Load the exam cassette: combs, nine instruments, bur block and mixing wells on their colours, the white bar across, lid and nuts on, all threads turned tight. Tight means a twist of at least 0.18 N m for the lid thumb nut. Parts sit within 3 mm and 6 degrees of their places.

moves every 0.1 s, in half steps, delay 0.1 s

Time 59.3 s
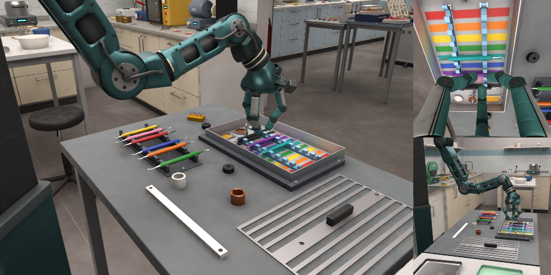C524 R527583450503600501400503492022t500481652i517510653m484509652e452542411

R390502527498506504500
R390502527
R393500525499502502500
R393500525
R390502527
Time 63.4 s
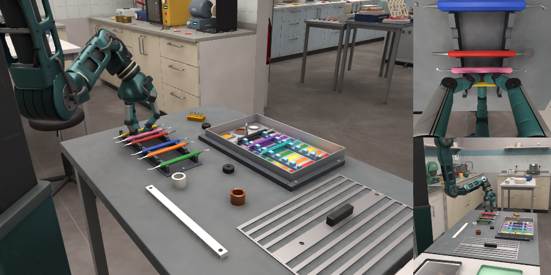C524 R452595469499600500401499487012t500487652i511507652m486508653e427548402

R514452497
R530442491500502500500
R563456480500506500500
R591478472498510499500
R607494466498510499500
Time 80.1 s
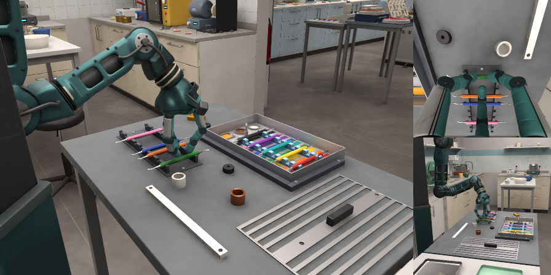C524 R484590427500600499401500486022t500481653i517510652m483510652e417548385

R500526500
R500518500
R500512500
R500506500
hold
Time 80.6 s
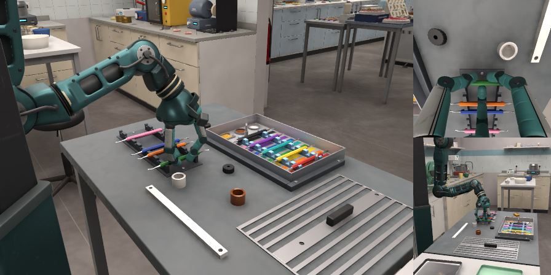C524 R484594427500600499401500487022t500481653i517510652m483510652e416548384

hold
R500500500t500503500i498499500m502499500
Rt500505500i496498500m504498500
Rt500505500m504498500
Rt500504500i496498500m502499500
Rt500502499i499499499m503498498
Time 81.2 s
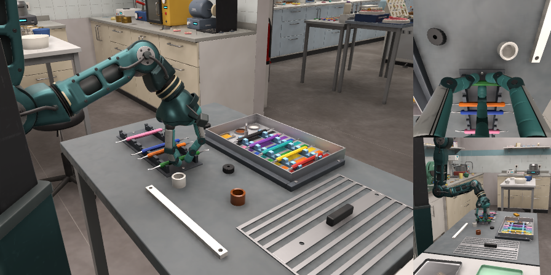C524 R484594427500600499401500486014t500486653i513508653m485509653e416548384

Rt500502498i498499498m504498497
hold
Rt500502499i498499499m504498498
hold
hold
R500488500
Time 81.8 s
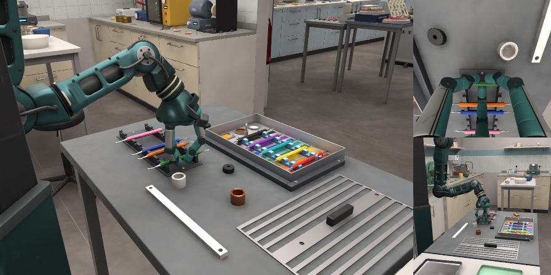C524 R484594427500600499401500487013t500486652i513507651m486508652e416548384

R502474501
R512454503500502500500
R528444506
R560454513500502500500
R589476521500502500500
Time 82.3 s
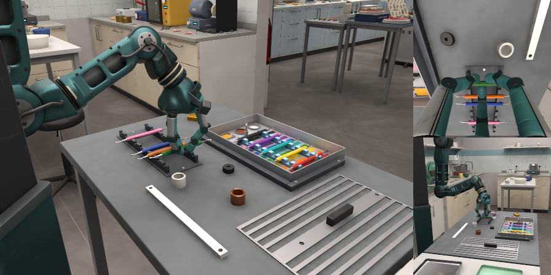C524 R488585428500600500401500488013t500486652i513507651m486508652e422549390

R605492524500504500500
R609498525
R609500525
R607500525
R606498522501498498500
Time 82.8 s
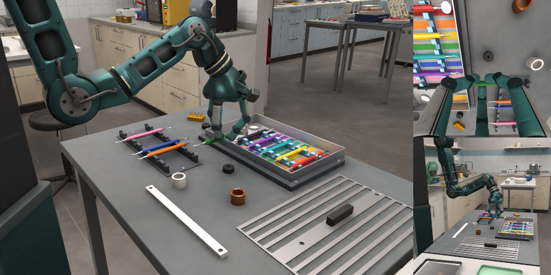C524 R515583434500600499401500489013t500486652i513507651m486508652e445546403

R608498523
R607500525501498498500
R601504524501496498500
R580518517
R555532513
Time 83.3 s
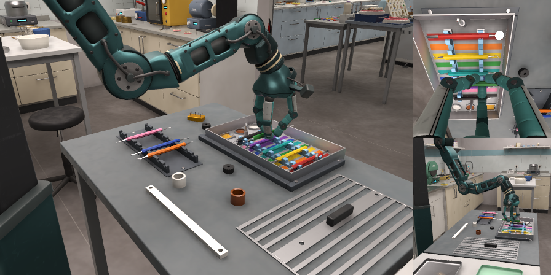C524 R542584439500600500401500487013t500486652i513507651m486508652e467536411

R527536507
R508530501
R500520500
hold
hold
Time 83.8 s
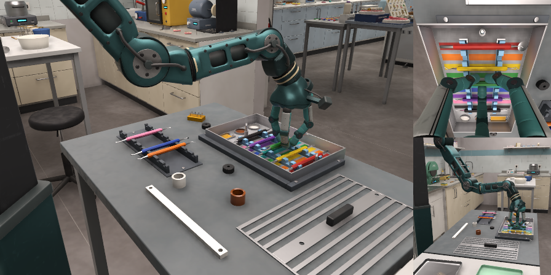C524 R548591440500600500401500487013t500486652i513507651m486508652e470534412

hold
R498508499503498497500
R496514498505498493500
R496516498504500495500
R499512502
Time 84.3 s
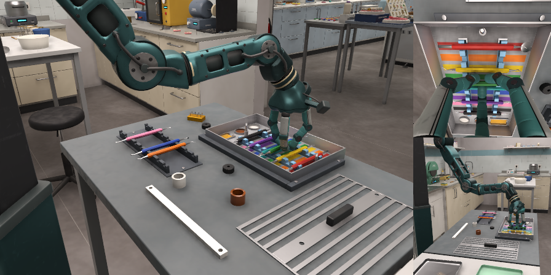C524 R548593440503600502401504486013t500486652i513507651m486508652e468536410

R500510500
Rm503498499
R500502500t500501500i499500500m501499500
Rt500499500i501500500m499500500
Rt500498500i502501500m499501500
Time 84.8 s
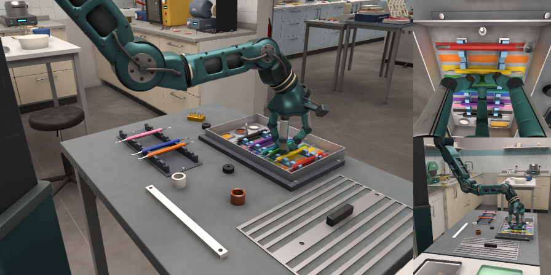C524 R548594441503600503401504486014t500486652i512507651m485509652e468536410

Rt500497500i503502500m498501500
Rm498501500
hold
Rt500498500i503502501m497502500
Rt500498500
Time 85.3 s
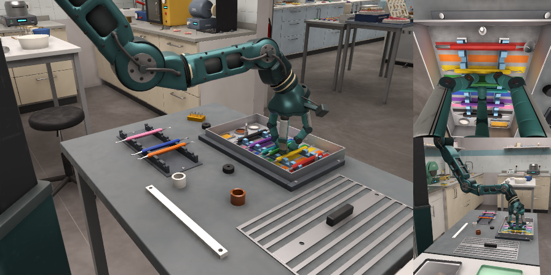C524 R548594441503600503401504486017t500484652i514508651m485509652e468536410

R500500500
R500498500m497502501
R500496500t500498501
R500496500i502501502m497502502
Rt500500501i501501501
